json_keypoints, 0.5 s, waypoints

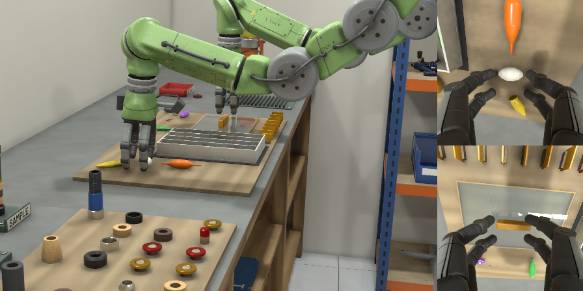R 471 -260 868, 0 0 -100, 0 100 0, 47, tips 18 -31 146, 18 31 147, -18 31 147, -18 -31 147. L 626 113 827, 6 -7 -100, -2 100 -7, 47, tips 18 32 147, 18 -31 146, -18 -32 147, -18 32 147. Base. Camera 320 1562 1262, 9 -96 -26, -99 -10 3
{"right": {"points": [470.9, -260.3, 988.5, 470.8, -293.1, 868.3, 470.8, -226.5, 868.6], "thumb": [18.3, -31.4, 146.5], "index": [18.4, 31.2, 146.6], "middle": [-18.4, 31.0, 146.6], "ring": [-18.4, -31.0, 146.6]}, "left": {"points": [618.0, 120.8, 946.8, 625.1, 146.1, 825.0, 626.1, 79.5, 829.6], "thumb": [18.4, 31.6, 146.8], "index": [18.4, -31.2, 146.5], "middle": [-18.4, -31.8, 146.7], "ring": [-18.4, 31.9, 146.7]}, "base": [0.0, 0.0, 0.000]}

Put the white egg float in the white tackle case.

{"right": {"points": [471.1, -260.3, 988.4, 471.0, -293.2, 868.3, 471.0, -226.4, 868.6], "thumb": [18.3, -30.8, 146.9], "index": [18.4, 31.4, 146.7], "middle": [-18.4, 31.3, 146.7], "ring": [-18.4, -31.2, 146.6]}, "left": {"points": [618.0, 120.8, 946.9, 625.3, 138.5, 825.6, 626.1, 86.9, 829.1], "thumb": [18.4, 23.6, 145.9], "index": [18.4, -23.7, 145.5], "middle": [-18.4, -23.6, 145.7], "ring": [-18.4, 23.7, 145.7]}}
